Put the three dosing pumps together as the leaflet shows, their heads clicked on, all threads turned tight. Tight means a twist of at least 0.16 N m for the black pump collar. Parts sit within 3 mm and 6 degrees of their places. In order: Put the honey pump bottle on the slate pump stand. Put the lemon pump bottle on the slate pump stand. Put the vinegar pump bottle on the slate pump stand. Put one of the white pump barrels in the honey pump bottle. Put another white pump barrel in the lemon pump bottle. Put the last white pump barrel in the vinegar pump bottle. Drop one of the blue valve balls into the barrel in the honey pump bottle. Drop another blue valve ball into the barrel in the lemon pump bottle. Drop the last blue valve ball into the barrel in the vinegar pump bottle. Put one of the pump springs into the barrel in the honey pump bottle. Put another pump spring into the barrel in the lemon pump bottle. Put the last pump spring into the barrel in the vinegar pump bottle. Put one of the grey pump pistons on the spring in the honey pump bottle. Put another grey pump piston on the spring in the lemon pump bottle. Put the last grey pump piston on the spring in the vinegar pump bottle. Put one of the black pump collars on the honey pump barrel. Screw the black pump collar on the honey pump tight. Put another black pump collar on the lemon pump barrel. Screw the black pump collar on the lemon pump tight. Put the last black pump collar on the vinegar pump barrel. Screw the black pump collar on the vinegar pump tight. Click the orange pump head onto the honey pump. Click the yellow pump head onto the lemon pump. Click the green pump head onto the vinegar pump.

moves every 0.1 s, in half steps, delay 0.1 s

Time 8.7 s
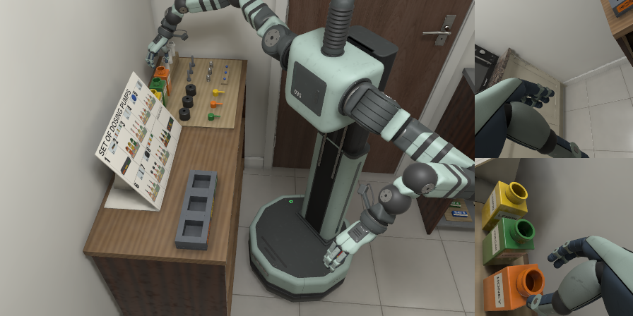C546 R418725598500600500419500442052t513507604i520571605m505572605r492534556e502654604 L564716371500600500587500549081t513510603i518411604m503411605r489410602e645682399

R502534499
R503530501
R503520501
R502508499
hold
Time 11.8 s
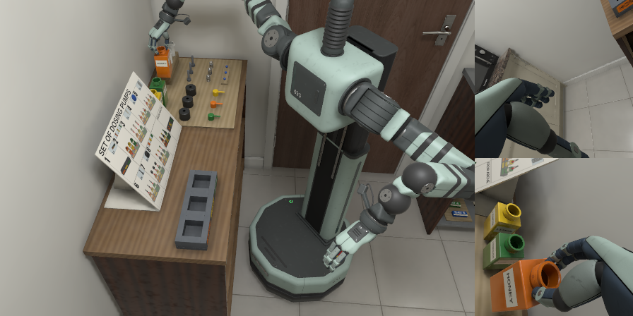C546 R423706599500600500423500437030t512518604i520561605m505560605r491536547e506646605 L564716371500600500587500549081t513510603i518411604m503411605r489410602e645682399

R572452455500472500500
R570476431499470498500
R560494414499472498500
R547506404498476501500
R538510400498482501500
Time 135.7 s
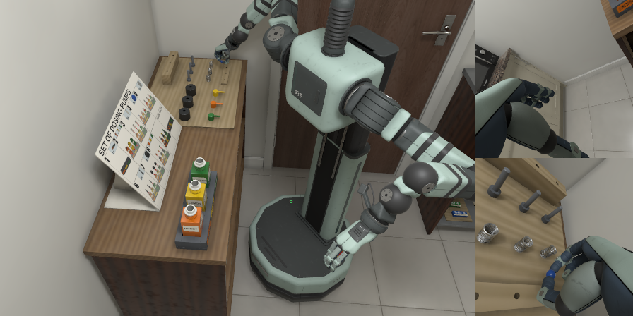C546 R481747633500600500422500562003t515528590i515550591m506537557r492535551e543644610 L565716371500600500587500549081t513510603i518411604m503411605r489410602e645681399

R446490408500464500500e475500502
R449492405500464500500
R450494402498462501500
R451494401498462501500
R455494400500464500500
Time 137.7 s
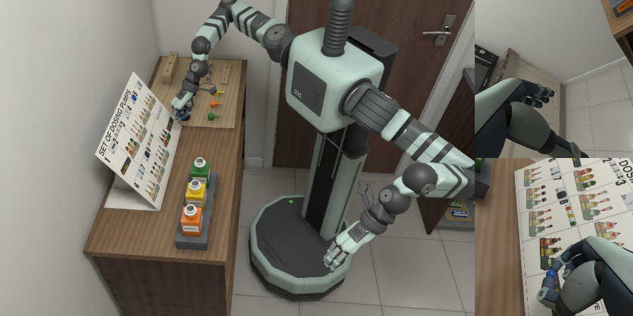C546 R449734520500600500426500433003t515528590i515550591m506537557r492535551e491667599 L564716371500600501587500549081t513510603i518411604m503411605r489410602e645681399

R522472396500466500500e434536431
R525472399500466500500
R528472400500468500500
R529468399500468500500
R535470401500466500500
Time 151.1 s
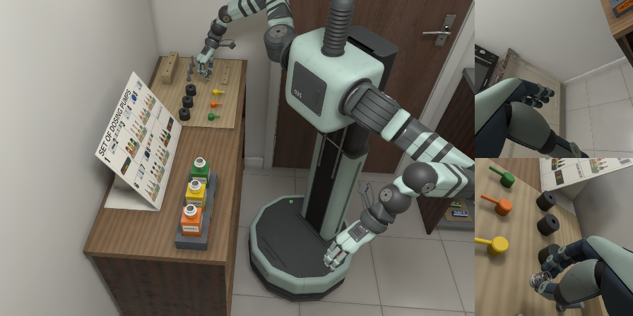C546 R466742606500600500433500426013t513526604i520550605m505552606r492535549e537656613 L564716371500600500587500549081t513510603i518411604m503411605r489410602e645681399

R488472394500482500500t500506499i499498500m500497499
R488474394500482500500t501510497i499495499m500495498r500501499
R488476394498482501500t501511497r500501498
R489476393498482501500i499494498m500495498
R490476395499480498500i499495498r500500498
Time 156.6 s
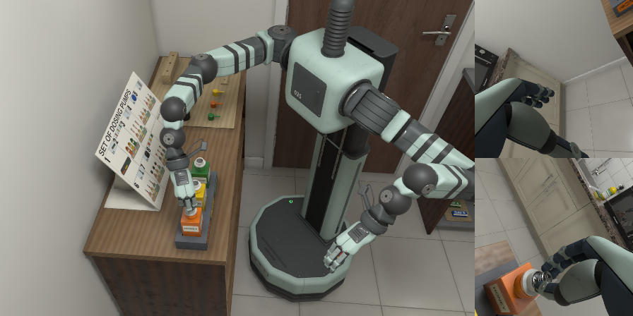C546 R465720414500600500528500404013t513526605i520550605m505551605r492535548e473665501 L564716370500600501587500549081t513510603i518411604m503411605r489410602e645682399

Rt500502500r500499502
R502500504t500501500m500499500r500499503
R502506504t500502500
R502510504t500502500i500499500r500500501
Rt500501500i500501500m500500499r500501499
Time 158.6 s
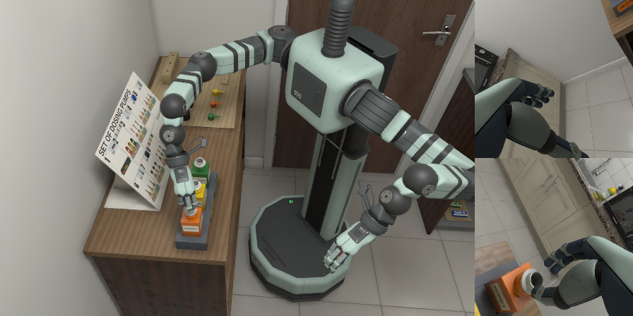C546 R465717415500600500528500404029t513519605i520560606m505559605r492534555e472664502 L564716370500600501587500549081t513510603i518411604m503411605r489410602e645682399

R489480593500506500500
R489490608500506500500
R493496613501506497500
R495500612501508497500
R497504611500510500500e491518607
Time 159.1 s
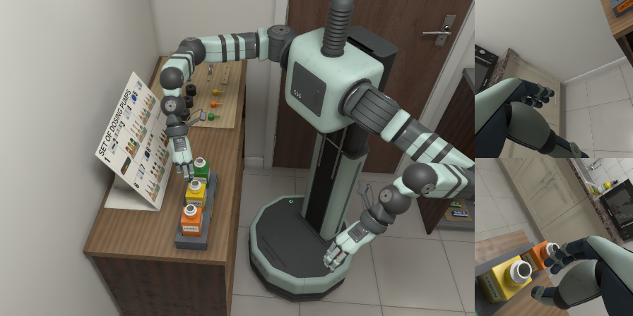C546 R462714442500600500521500402029t513519605i520560606m505559605r492534555e463666527 L564716371500600501587500549081t513510603i518411604m503411605r489410602e645681399

R497506611500510500500e502520607
R498508613499510498500e511518609
R500508612499512498500m500501500
R500510612502512499500
R501512611502512499500
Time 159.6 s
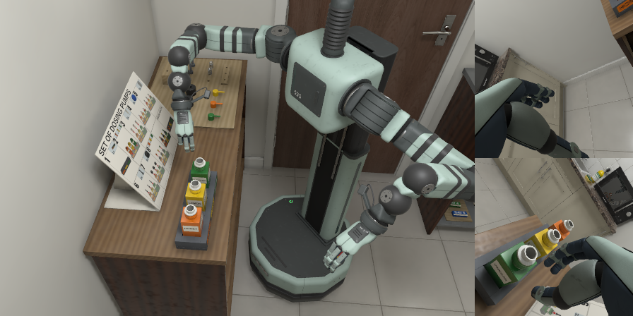C546 R461716472500600499511499401029t513519605i520560606m505560605r492534555e464670558 L564716371500600501587500549081t513510603i518411604m503411605r489410602e645682399

R503512610500514500500
R503512610500516500500
R503514610500516500500
R503514610500514500500
R505514609499516498500
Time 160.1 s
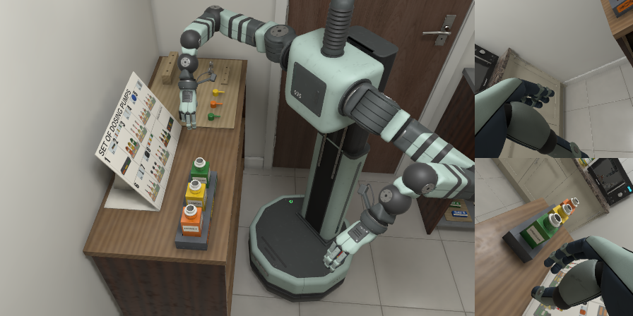C546 R461720503499600500496500400029t513519605i520560606m505560605r492534555e479669588 L564716371500600501587500549081t513510603i518411604m503411605r489410602e645682399

R505516609499516498500
R505516609502516499500e590472560
R507516609502518499500e592464549
R508516610500518500500e595464541
R508514610500518500500i500501500e591472532
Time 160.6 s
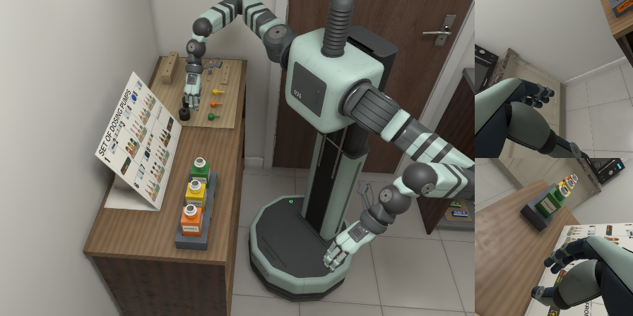C546 R462724533500600500480500402029t513519605i520560606m505560605r492534555e504661607 L564716371500600501587500549081t513510603i518411604m503411605r489410602e645682399

R508514610500518500500
R508518610500518500500
R509518608500518500500
R509516608500518500500
R510516610502518499500
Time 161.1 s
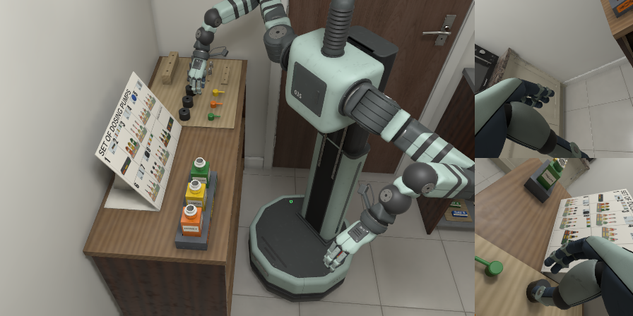C546 R464729563500600499464499407030t513519605i520561606m505560605r492534555e526655612 L564716371500600501587500549081t513510603i518411604m503411605r489410602e645682399

R510518610502520499500
R509518608501520502500
R509518608501518502500
R511518609502518499500
R509518608502518499500
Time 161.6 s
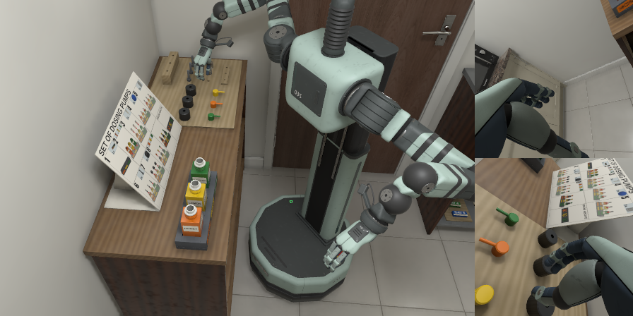C546 R466734593500600500447500415030t513519605i520561606m505560605r492534555e536653613 L564716371500600501587500549081t513510603i518411604m503411605r489410602e645682399

R509520608500518500500
R508522606500518500500
R508524606500518500500
R507526600502518499500
R505532585502516499500
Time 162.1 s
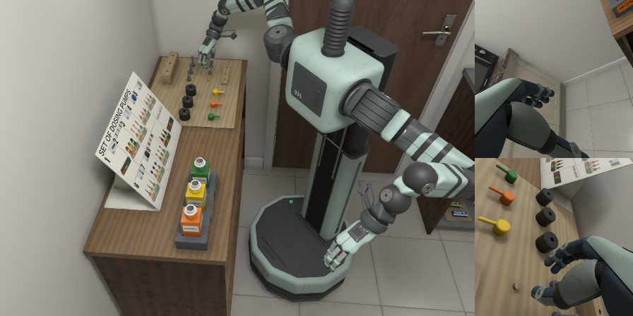C546 R468740623500600499434499425030t513519605i520561606m505560605r492534555e533656613 L564716371500600501587500549081t513510603i518411604m503411605r489410602e645682399

R503534560502512499500
R502532530
R501522508501502502500
R502510499501502502500
hold
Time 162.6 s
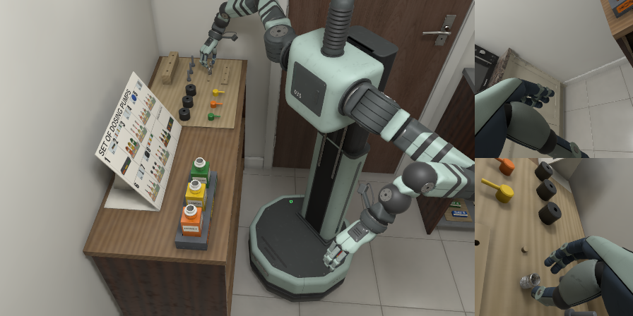C546 R468748634500600499428499430030t513519605i520561606m505560605r492534555e527663613 L564716371500600500587500549081t513510603i518411604m503411605r489410602e645682399

R502498499
hold
R500504500
R502516499
R501526497
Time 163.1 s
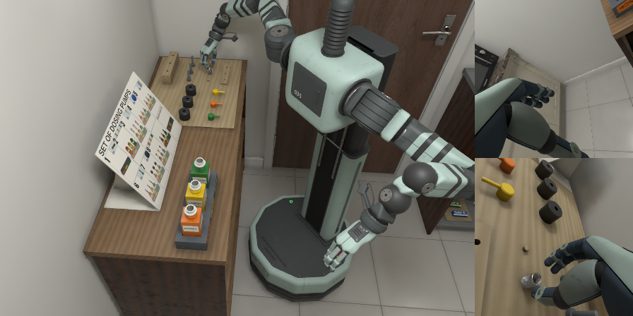C546 R468749634500600500428500431030t513519605i520561606m505560605r492534555e528663613 L564716371500600500587500549081t513510603i518411604m503411605r489410602e645682399

R499526498
R500518500
R500508500
hold
hold
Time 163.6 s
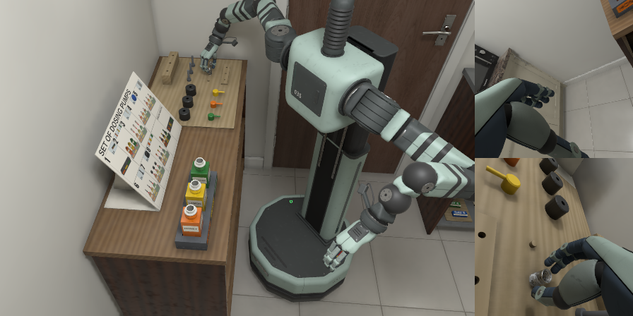C546 R468754634500600500428500431030t513519605i520561606m505560605r492534555e526667613 L564716371500600500587500549081t513510603i518411604m503411605r489410602e645682399

Rt500505500i500496500m500497500
Rt500507500i500494500m500495500
R502500499i500494499
Rt500505499i500494499m500495500
Rt500501499i500498500m500497500
Rt500505499i499498500
Rt500509497i499497499m500498498r500500498
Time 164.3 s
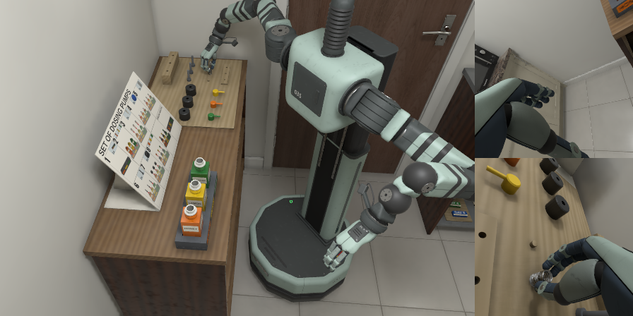C546 R468754634500600500428500431016t513526604i520553605m505554605r492534555e526667613 L564716371500600500587500549081t513510603i518411604m503411605r489410602e645682399

Rt500511497i499495499m500496498
R500496500r500500497
R502488499t501508498i499495499
R502482499i499494498m500495498r500500498
R502482499r500500498
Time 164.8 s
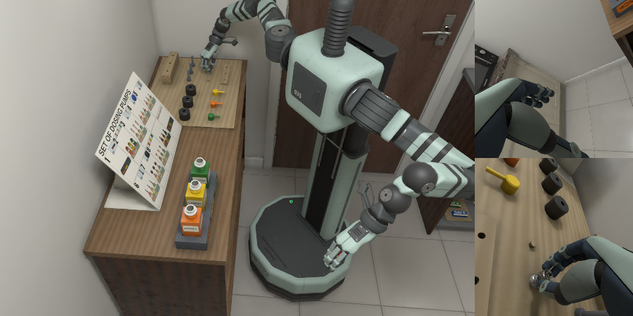C546 R468753634500600500428500431012t513529604i520553605m505554605r492534552e526666613 L564716371500600500587500549081t513510603i518411604m503411605r489410602e645682399

R499486498t501509497r500500498
R499492498
Rm500496499r500500498
hold
hold
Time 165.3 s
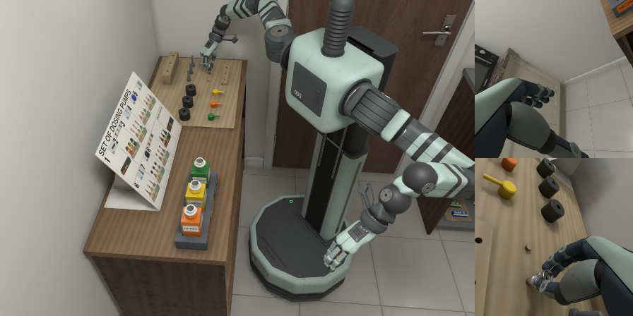C546 R468750634500600500428500431012t513528604i520552605m505553604r492534550e527664613 L564716371500600500587500549081t513510603i518411604m503411605r489410602e645682399

Rr500501498
hold
R500500496
hold
Rr499501500
hold
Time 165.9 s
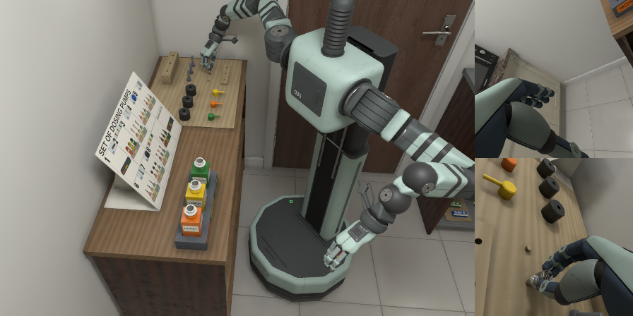C546 R468750633500600500428500431012t513528604i520552605m505553605r491535547e527664613 L564716371500600500587500549081t513510603i518411604m503411605r489410602e645682399

hold
R500486496500498500500
R499474487500496500500
R495468460500492500500
R493464431500488500500t502510498e526472499
R490464410500486500500e528474499
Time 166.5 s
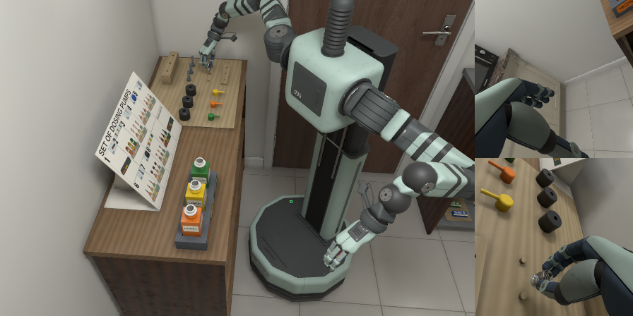C546 R467745627500600500431500427012t513528604i520552605m505553605r491536547e529660613 L564716371500600500587500549081t513510603i518411604m503411605r489410602e645682399

R487466398500484500500e523478498
R488470394499484498500
R488472396498484501500t502508497i500496499m499498499
R489474393498482501500t501506498i500497500
R489474393500484500500t501504498i500498499m500499500
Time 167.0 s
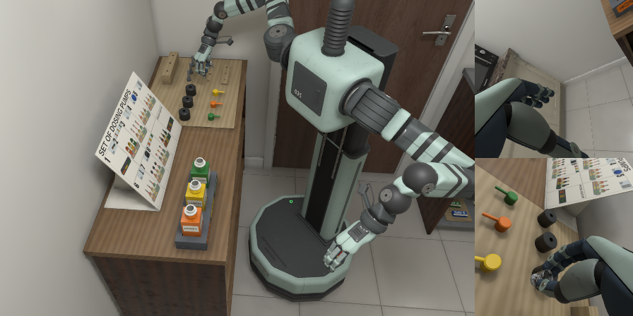C546 R464736599500600500443500418012t513529604i520552605m505553605r491536547e535655613 L564716371500600500587500549081t513510603i518411604m503411605r489410602e645681399

R491476392500484500500i499496499r500500501
R491476392498482501500t501505499
R494478393497482499500t501508498i499495499m500496499
R494478393499484498500m500497499r500500499
R493478391500484500500t501506498i499496499m500498499
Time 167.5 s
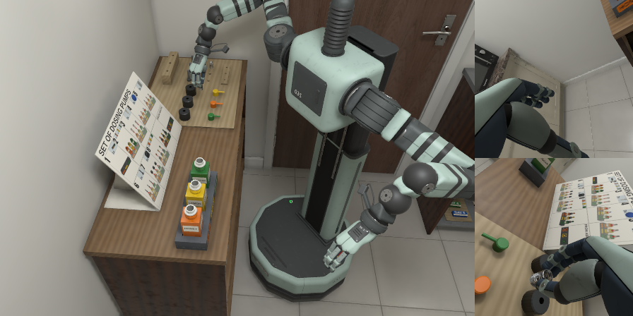C546 R462730569500600500457500410012t513529604i520553605m505553605r491536548e531654613 L564716371500600500587500549081t513510603i518411604m503411605r489410602e645681399

R496478392498482501500t501505499
R496478392498482501500t501504499i499497499r500500501
R496478392498482501500m500499500
R498478393500482500500
R498480393500482500500t500504499r500500501
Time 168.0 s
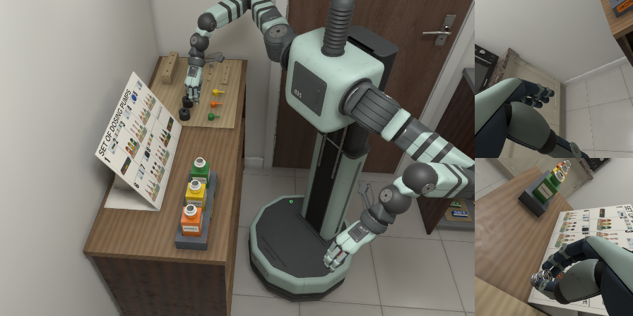C546 R461724539500600500473500404013t514528604i520553605m505553605r491536548e515659610 L564716371500600500587500549081t513510603i518411604m503411605r489410602e645681399

R500480393500482500500
R502478392500482500500
R502478392498482501500r501499501
R503478394498482501500
R505478393500480500500
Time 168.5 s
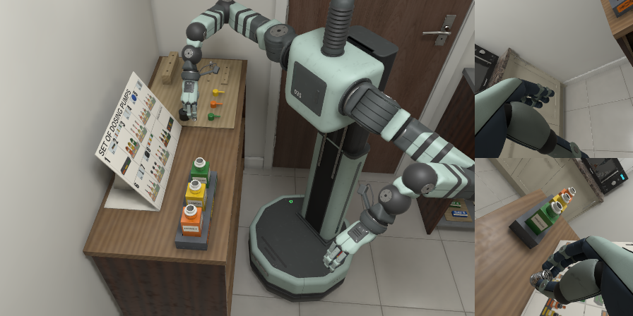C546 R461719509500600499490499400013t513528604i520553605m505554605r491535549e489666598 L564716371500600501587500549081t513510603i518411604m503411605r489410602e645681399

R505480393500480500500e416518404
R505480395500480500500e429512400
R507480394500480500500e439508394
R507480394500480500500t500503499i500498499m500499500
R508480396498480501500r500500501
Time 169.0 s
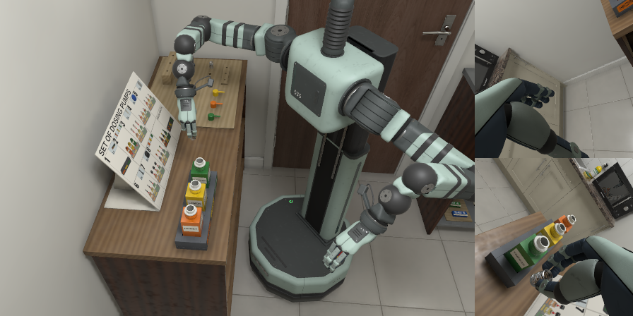C546 R463713479500600500510500400013t513528604i520553605m505554605r492535550e469669571 L564716371500600501587500549081t513510603i518411604m503411605r489410602e645682399

R510482395499480503500i500497499
R510482395501478502500t501506498i499496499m500498499
R512486394500478500500t501509497i499495498m500497498r500501498
R513490398498478501500t501510497m500496498
R511500412498478501500t501510497i499494498
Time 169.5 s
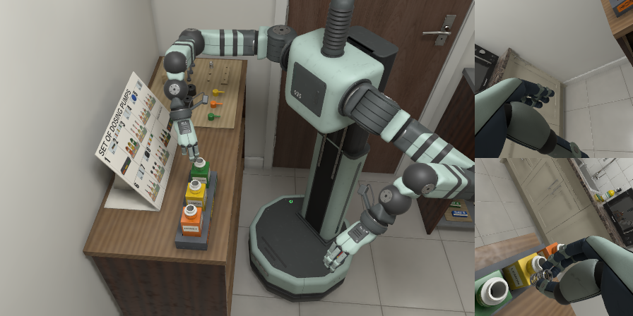C546 R465709450500600500530500405012t513529604i520552605m505553605r492535549e462665540 L564716370500600501587500549081t513510603i518411604m503411605r489410602e645682399

R508512435498482501500r499501498
R504522465498490501500i499494499
R502524490498496501500
R502516504
hold
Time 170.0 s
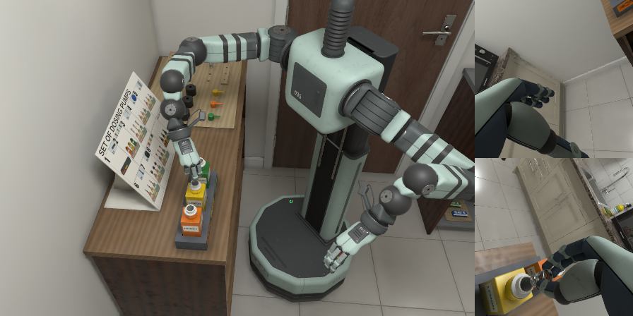C546 R467714437500600500541500409012t513529604i520552605m505553605r491536547e464664523 L564716370500600501587500549081t513510603i518411604m503411605r489410602e645682399

hold
R501498502
R501500502
R499506503
R500514504
